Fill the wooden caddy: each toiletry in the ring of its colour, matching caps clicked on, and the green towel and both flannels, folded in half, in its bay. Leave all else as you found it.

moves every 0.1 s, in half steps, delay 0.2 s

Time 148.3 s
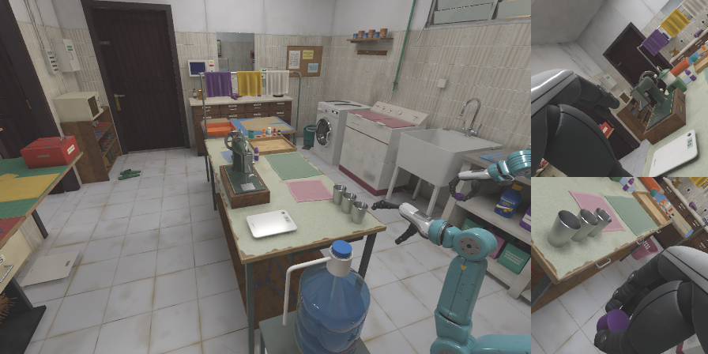C528 R696634465495600507443491582021t515527624i521561625m504564625e782616450 L598624405463577553544564437096t515512623i521394624m504394625e624669337

B496462514
B496468512
B497475510
B498482507
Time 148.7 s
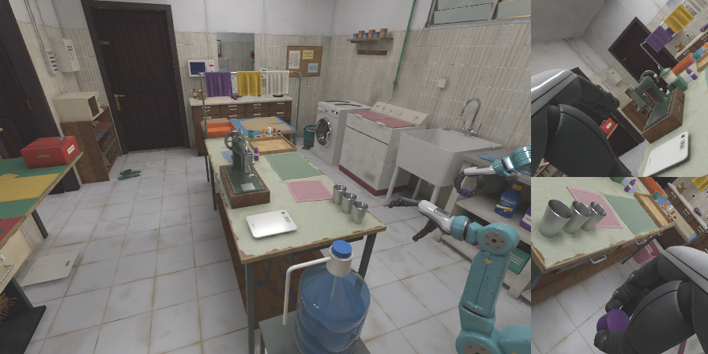C528 R706634473494600507439491579021t515527624i521561625m504564625e792616461 L611624408461577551547564439096t515512623i521394624m504394625e639669341

B498489504
hold
B500496503
B500490508
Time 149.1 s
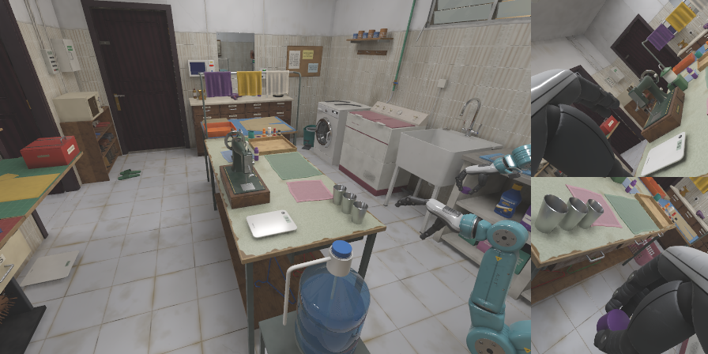C528 R710634476494600507438491578021t515527624i521561625m504564625e795616464 L616624409460577550548564440096t515512623i521394624m504394625e643669342

B500482513
B501475518
B501469523
B501463528
